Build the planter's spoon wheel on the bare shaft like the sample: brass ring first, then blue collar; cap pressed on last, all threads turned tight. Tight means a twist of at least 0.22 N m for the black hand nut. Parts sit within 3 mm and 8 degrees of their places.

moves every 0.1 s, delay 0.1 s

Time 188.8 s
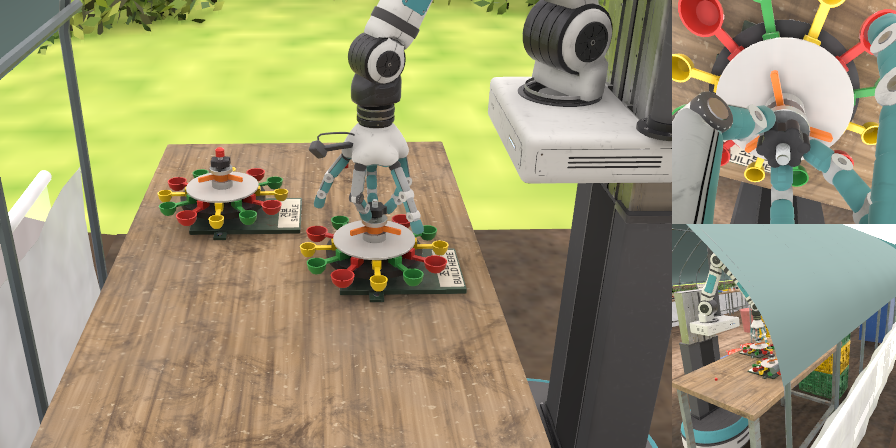C528 R512654553500600499567501574032t500476646i589471645m513519645r484518646l404468642e567510581

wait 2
Rm498491496r504489495
Rt500507497m499495498r502495498
R500499501t500499500m500500501r500499500
Rm501500500r500501500
R500499501500497500500t500499500m501500500r499500500
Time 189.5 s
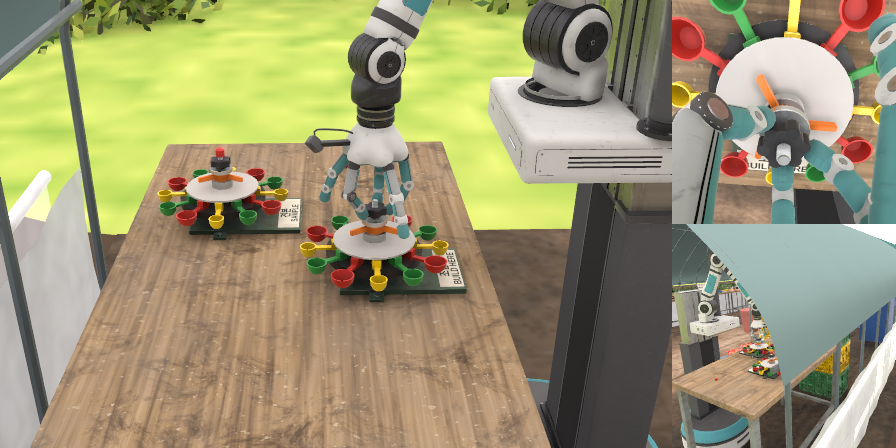C528 R512653553500600500574500568034t500475646i589471645m514521646r485520646l404468642e567510581

R500500501500479500500m501500499r499500499
R500500501499459500500t500499500m501501500r499501500
R501499501499448500500t500496500m503503500r498503500
R501499501500447500500m503503499r499504500
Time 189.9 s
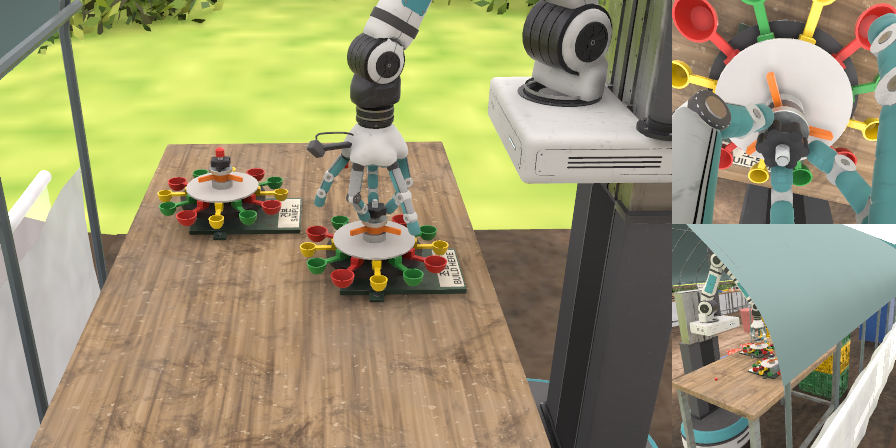C528 R512654553500600499542500591038t500473646i589471645m515522646r482521646l404468642e567510581

R501499501500447500500m502502499
R501499501500446500500i502499499l499500499
R501499502500446500500t500499500i512496493m501501501r499502500l492497494
R501499501500447500500i515495491l488496491
